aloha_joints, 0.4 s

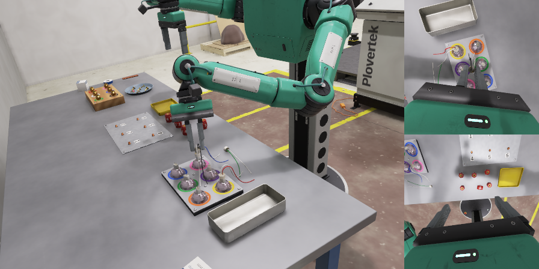R joints 107 20 -89 90 -74 97 -109, 577 -28 308, 0 0 -100, 0 -100 0, 110. L joints 59 25 -42 77 26 -111 82, 744 315 119, 21 37 -91, 87 -50 0, 16. Torso joints 645. Camera 1097 952 537, -45 -76 -47, -82 56 -13
[1.035, 0.443, -0.726, 1.350, 0.448, -1.939, 1.432, 0.15, 1.874, 0.353, -1.553, 1.575, -1.287, 1.690, -1.900, 1.00, 0.645]

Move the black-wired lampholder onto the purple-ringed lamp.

[1.093, 0.445, -0.823, 1.292, 0.527, -2.018, 1.749, 0.00, 1.875, 0.353, -1.552, 1.575, -1.286, 1.691, -1.900, 1.00, 0.645]
